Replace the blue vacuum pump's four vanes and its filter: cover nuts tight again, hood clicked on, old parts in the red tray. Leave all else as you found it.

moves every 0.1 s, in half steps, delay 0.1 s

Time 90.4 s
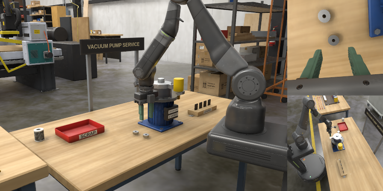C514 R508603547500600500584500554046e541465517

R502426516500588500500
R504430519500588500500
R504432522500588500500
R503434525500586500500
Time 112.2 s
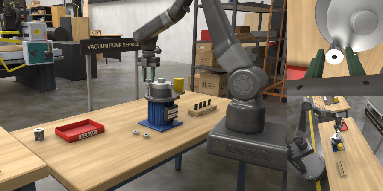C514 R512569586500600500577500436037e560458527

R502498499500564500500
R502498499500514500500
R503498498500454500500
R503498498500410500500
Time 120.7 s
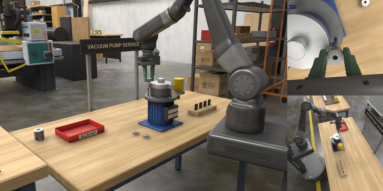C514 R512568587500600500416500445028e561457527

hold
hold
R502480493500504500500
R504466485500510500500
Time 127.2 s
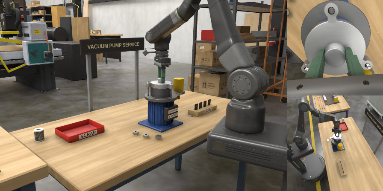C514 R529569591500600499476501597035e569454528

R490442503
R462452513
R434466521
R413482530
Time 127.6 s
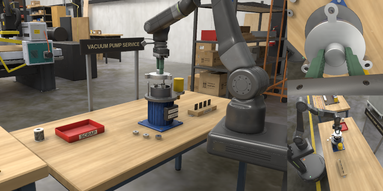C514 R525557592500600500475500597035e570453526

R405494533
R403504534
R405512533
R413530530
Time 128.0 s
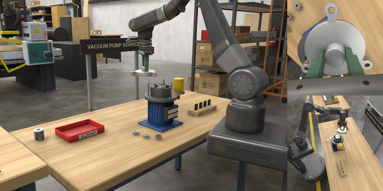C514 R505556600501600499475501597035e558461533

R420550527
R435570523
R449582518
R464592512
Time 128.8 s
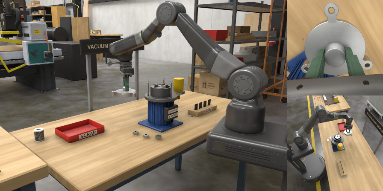C514 R481588609501600499475501597035e535487546

R496600501
R500594500
R502582499
R502560499
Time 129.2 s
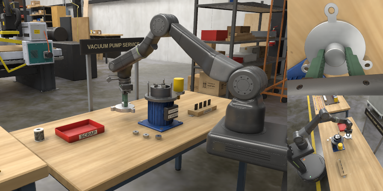C514 R479610609501600499475501597035e528499551

R502540499
R502526499
R502522499501500502521
R500512497
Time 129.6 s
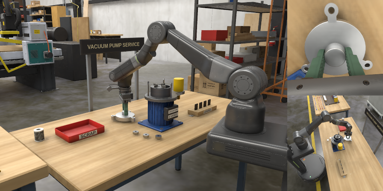C514 R479621609500600499475501597035e526505553

R502502496500500500500
hold
hold
hold
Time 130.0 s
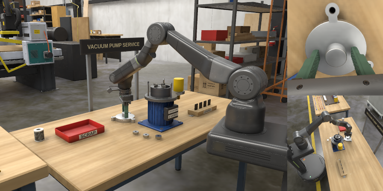C514 R479623609500600500475500597056e526506553

R502476499
R502454499
R502432499500496500500
R503422498500492500500
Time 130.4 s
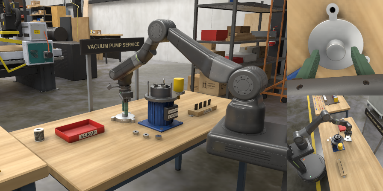C514 R479617609500600500475500597056e527503552

R508408497500488500500
R511400494500486500466
R516396491500484500500
R523398488500482500500
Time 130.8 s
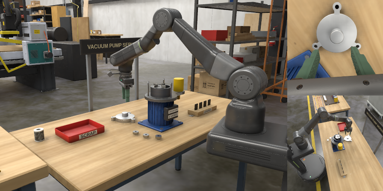C514 R481597608500600500466500594056e532492549

R533402483500482500500
R542406479499480498500
R551412475499480498500
R559420469500480500500
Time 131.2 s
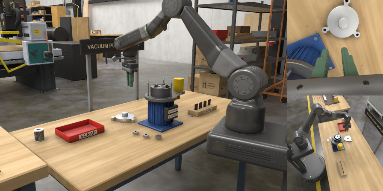C514 R488576605500600500453500588022e541478542

R570432463500480500500
R579446459500480500500
R587464456500482500500
R591482455499484498500
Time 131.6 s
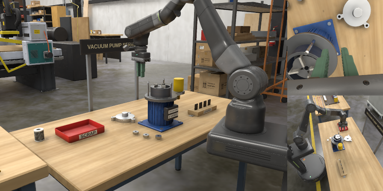C514 R504563597499600500440500580022e554463534

R590502456499484498500
R581520458500486500500
R557528470500490500500
R534528482
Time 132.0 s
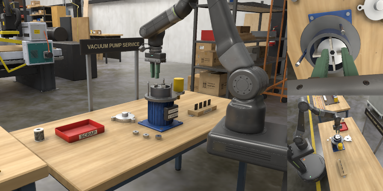C514 R522565588499600500432500573022e567454526

R514518492500498497500
hold
hold
hold
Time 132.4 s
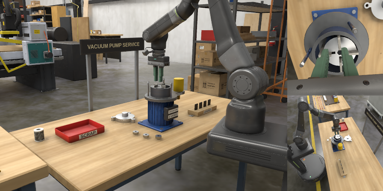C514 R524568586501600500431500572022e567454526

R494506499
R487516499
R484520499500502503500
R490520500
R496522498
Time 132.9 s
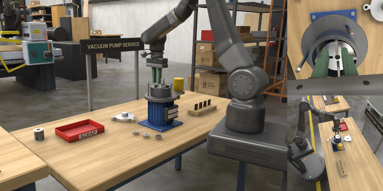C514 R522571587500600500431500572022e565455527

R499522498
hold
R502502499
R503498498500500500478
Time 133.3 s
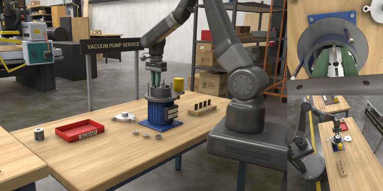C514 R521575587500600500431500573022e563457529

hold
hold
hold
hold
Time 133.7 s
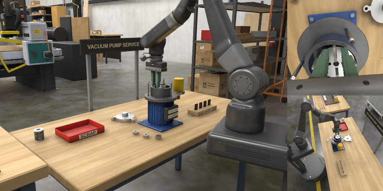C514 R521575587500600500431500573016e563457529

hold
hold
hold
R502478499
R502454499
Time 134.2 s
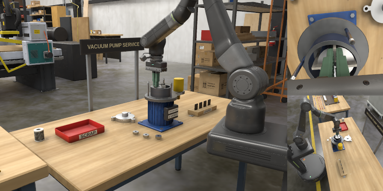C514 R521575587500600499431500573004e563457529

R502440499
R499438498
R491436494501500502500
R477438489502500503500
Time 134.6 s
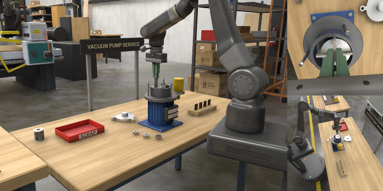C514 R521562587499600500431500573004e567454525

R450454480502500506500
R423476470502500506500
R405500466503500508500
R401518464503500510500
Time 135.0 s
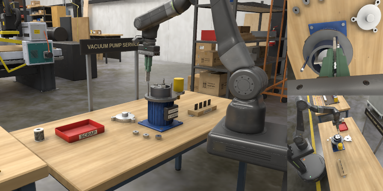C514 R508554582496600502431496573004e567452521

R401528464504500512500
R402534465504500512500
R405538466504500512500
R405540466504500512500
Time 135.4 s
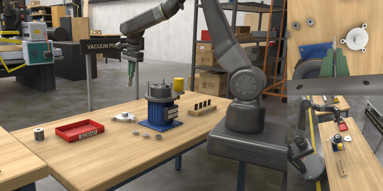C514 R486561575488599504432489572004e557457520

R407542464505500514500
R408546466505500514500
R409548468505500514500
R410548469505500514500
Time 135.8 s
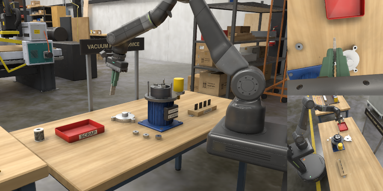C514 R466571568479598508433480572004e544464518

R412550468502500513500
R412552468502500513500
R412554468504500512500
R413554470504500512500
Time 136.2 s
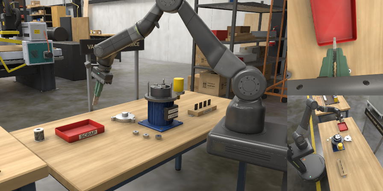C514 R446582561471595510435473571004e532474517

R416556470504500512500
R417558472504500512500
R421560471504498509500
R429560475503498508500
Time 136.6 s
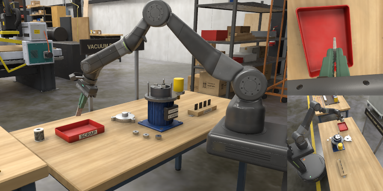C514 R427595554464592513438466570004e519487514

R450548482503500508500
R471534491
R489516496
hold
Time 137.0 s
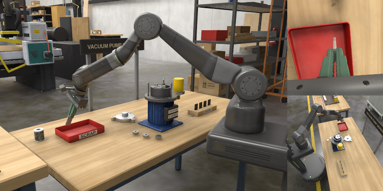C514 R417605551461591514439462569004e511499512

hold
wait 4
R502496503
hold
R503498500
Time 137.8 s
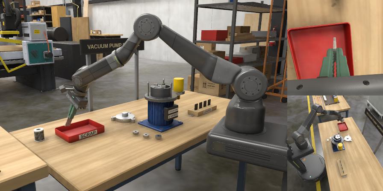C514 R417605551460591514439462569004e510500512

hold
hold
R503512500
R503526500
R501534502
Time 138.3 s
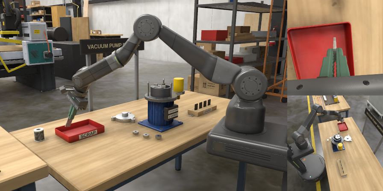C514 R417607551461591514439462569004e510500512

R500532500
R503528500
R504524499500500503520
R503514500
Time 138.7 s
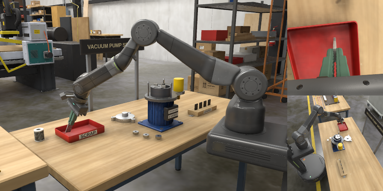C514 R417614551460591514439462570004e508504512

R503504500500500500500
hold
hold
hold
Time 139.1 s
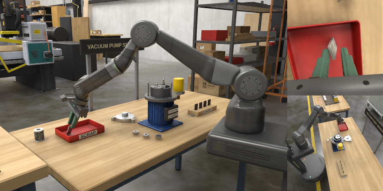C514 R417616551460591514439462570024e507506513

hold
hold
R504472502
R512444506499500498500
R533422515
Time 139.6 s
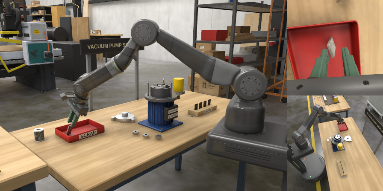C514 R417612551460591514439462570024e508504512

R556418526498500497500
R572422534499500496500
R578430539499500496500
R584436540498500494500
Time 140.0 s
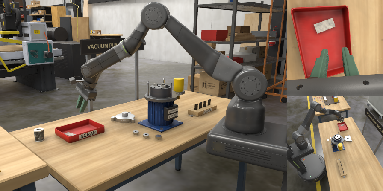C514 R429595557462592514438464570024e517489515

R588438542498500494500
R591442542498500494500
R591446542498500494500
R592450544497500492500
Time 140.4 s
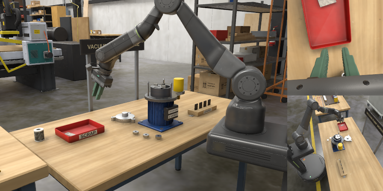C514 R448583566466593512437468570024e531475518

R593454546497500492500
R593456546498500494500
R595458544498500494500
R598460545497500492500
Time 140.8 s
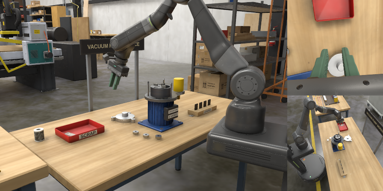C514 R468573576470595510435472571024e544465522

R598464545498502491500
R597466548500500493500
R599468546497500492500
R599470546497500492500
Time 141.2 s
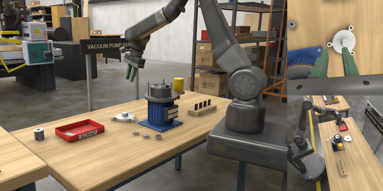C514 R489565586475596509434476571024e557458524

R599474546497500492500
R599478546498500491500
R602480547500500493500
R602484547500500493500
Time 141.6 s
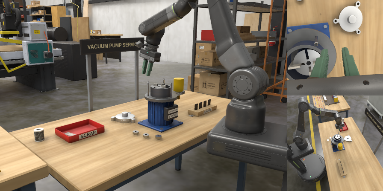C514 R511560596480598507433481572024e567455527

R602488547497500492500
R602492547497500492500
R602496547498502491500
R602502547500500493500
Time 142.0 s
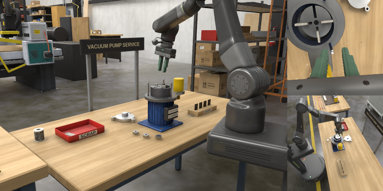C514 R533558607485599505432486572024e575453530

R602510547498500494500
R599518546498500494500
R598526545498500491500
R594536543498500491500
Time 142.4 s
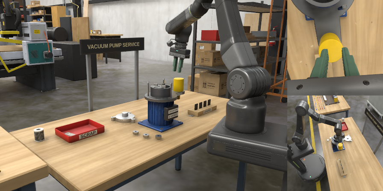C514 R555561617489599503431490572024e581454537

R590546541498500494500
R583558538498500494500
R578570535
R564582530501500494500
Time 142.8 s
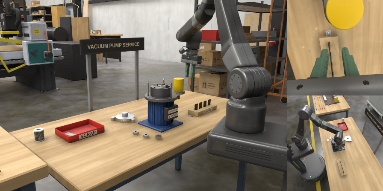C514 R574572626494600501431495572024e585459548

R554590522500500493500
R539598516
R528600511499500496500
R518582504
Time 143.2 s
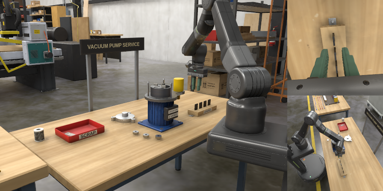C514 R584593631497600500431498572024e586469562

R508560501500502497500
R503536498
R500522497
R500516497
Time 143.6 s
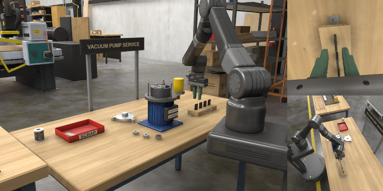C514 R586605632499600500431499573024e585477570

R500514497
R502508499
hold
hold
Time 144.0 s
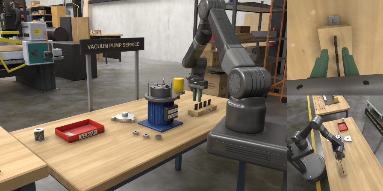C514 R586608632499600500431499573024e585478571

hold
hold
hold
R498498494
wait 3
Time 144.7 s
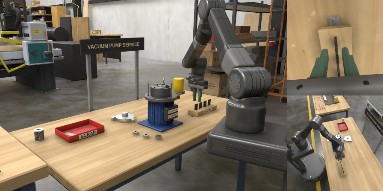C514 R586608631499600500431499573024e585478571

R497512500499500498500
R496526501
R497532500
R500528497502500499500
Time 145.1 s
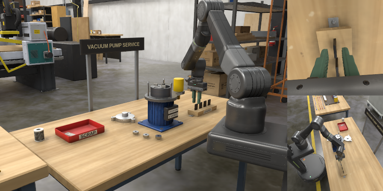C514 R585612632500600499431500573024e584481573

R500516497
hold
R500498497
R500498497500500500476
hold
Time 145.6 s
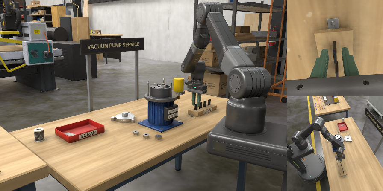C514 R585615632500600500431500573024e583483575

hold
hold
hold
hold
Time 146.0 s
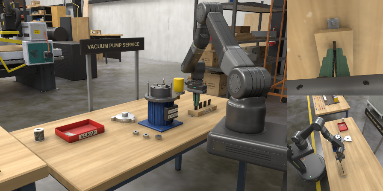C514 R585615632500600500431501573004e583483575

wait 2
R500476497
R500450497
R500434497
R500432493
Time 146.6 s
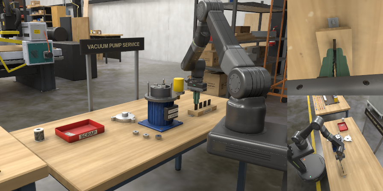C514 R585610632500600500431500573004e584480572

R495420476
R489408458
R480408440
R472416429
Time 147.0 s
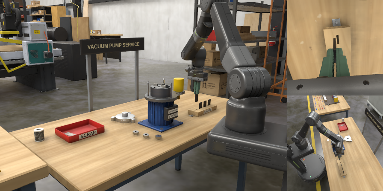C514 R584593627500600500431500573004e585469561

R463422423
R456426423
R447432425
R440436425
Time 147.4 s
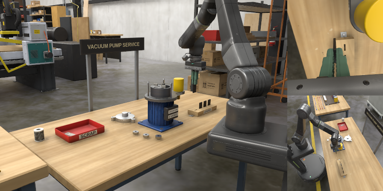C514 R576576612500600500431500573004e585456542

R431440429
R424444434
R416450443
R409456450
